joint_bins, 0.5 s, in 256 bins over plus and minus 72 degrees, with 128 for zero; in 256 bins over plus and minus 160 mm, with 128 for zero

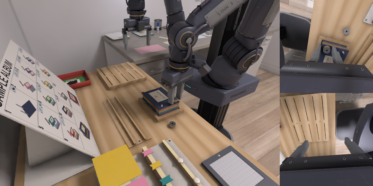R joints -32 13 -7 107 -18 70 121, 374 -120 167, 0 0 -100, -100 -1 0, 110. L joints -8 18 -4 115 -24 51 -59, 392 211 63, 0 -1 -100, 98 19 0, 33. Torso joints 384. Base. Camera 722 581 413, -37 -74 -56, -89 46 -2

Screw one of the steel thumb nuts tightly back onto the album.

128 128 128 128 128 128 128 255 108 129 104 128 137 124 227 75 129 128 128 128
